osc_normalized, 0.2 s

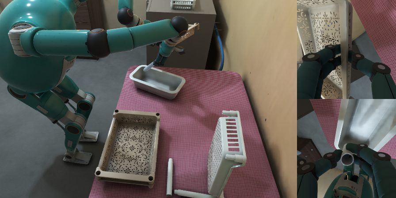R 592 -77 906, -33 34 -88, -9 -94 -33, 6, tips 0 -14 144, 12 7 146, -12 12 146. L 592 80 926, 66 38 -65, -37 -59 -72, 0, tips 0 5 143, 12 -8 146, -12 -7 146. Camera 645 -949 1475, -8 73 -68, 99 11 0

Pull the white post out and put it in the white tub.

[0.013, -0.002, -0.185, 0.000, 0.000, 0.000, 1.00, 0.000, 0.000, 0.000, 0.000, 0.000, 0.000, 0.000, 0.000, 0.000, 0.000, 0.000, 0.000, 0.000, 0.000, 0.000, 1.00, 0.000, 0.003, 0.008, 0.000, 0.000, 0.000, 0.000, 0.000, 0.000]
